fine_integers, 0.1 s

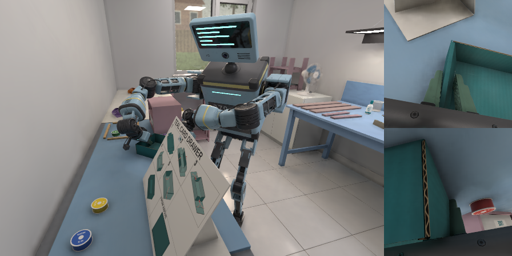R 483 -312 33, -68 -7 -73, 11 -99 0, 7. L 510 -97 41, 70 6 -71, 10 -99 1, 20. Base. Camera 1154 383 509, -79 -48 -38, -53 85 1
48286,-31218,3281,28791,1600,-11445,652,50988,-9741,4104,-28725,-1498,-11900,1999,0,0,0

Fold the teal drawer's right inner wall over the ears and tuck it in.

47942,-31335,2462,28465,1838,-11952,727,51115,-9364,4109,-28639,-1569,-11744,1706,0,11,2
